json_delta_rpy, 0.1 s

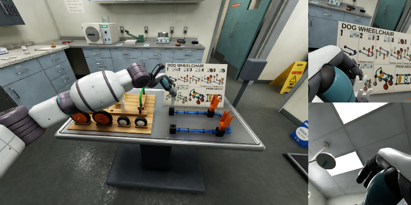R 599 -557 308, 57 81 13, 0 -16 99, 50, tips 22 23 153, 30 93 155, 6 93 154. L 839 -75 182, 4 -71 -70, -100 -2 -3, 31, tips 21 -31 153, 33 -83 155, 9 -83 154. Base. Head 3 36. Camera 262 4 511, 81 4 -59, 5 -100 0

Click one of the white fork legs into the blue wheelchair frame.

{"right": {"grip": 0.43}, "left": {"position": {"x": 1.4, "y": 0.3, "z": -2.6}, "rotation": {"roll": -0.3, "pitch": 0.0, "yaw": -0.3}, "grip": 0.14}}
